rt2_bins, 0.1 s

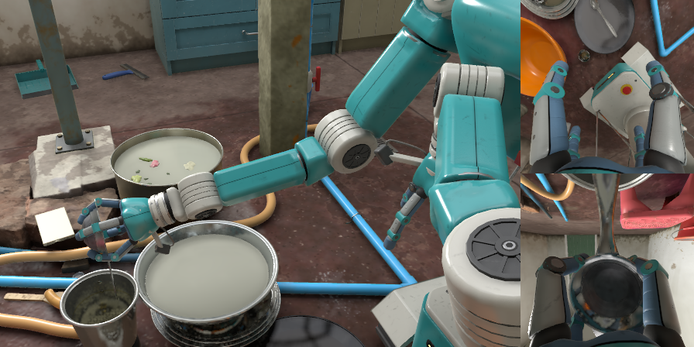R 773 -359 325, 95 -12 -27, 28 68 67, 55, tips 0 -40 122, 30 0 121, 0 29 122, -30 0 121. L 285 -54 441, 0 0 -100, 0 -100 0, 126, tips 0 73 123, 73 0 123, 0 -73 123, -73 0 123. Camera 692 385 895, -26 -80 -54, -95 32 -1

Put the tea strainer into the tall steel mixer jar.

0 127 128 114 128 131 128 174 128 128 128 129 128 129 128 128 129 128 128 128 128 128 128 128 128 128 0 128 128 128 128 128 128 128 128 128 128 128 128
